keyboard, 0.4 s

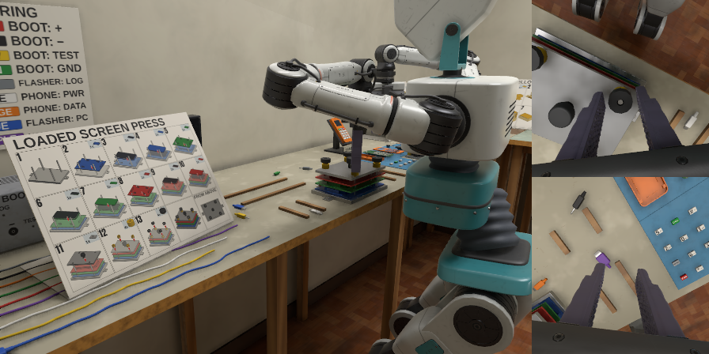R 406 243 1399, 0 100 0, 100 0 7, 40. L 249 288 1079, 0 100 0, -18 0 -98, 41. Base. Camera 390, 0 28 96, 100 1 0

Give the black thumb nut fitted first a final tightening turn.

R> a5 s5 q6 z4 L> a1 r15 s1
